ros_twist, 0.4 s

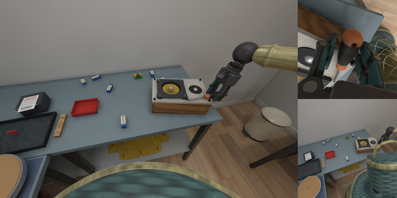R 615 -327 123, -6 17 -98, -96 -26 1, 48. Base. Head 3 46. Camera 131 3 568, 69 4 -72, 6 -100 0

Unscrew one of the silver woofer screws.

twist: {linear: {x: 0.000, y: -0.002, z: -0.005}, angular: {x: 0.68, y: 0.17, z: 0.00}}
gripper: {position: 0.048}
cmd_vel: {linear: {x: 0.000, y: 0.000}, angular: {z: 0.000}}
head: {pan: 0.00, tilt: 0.00}
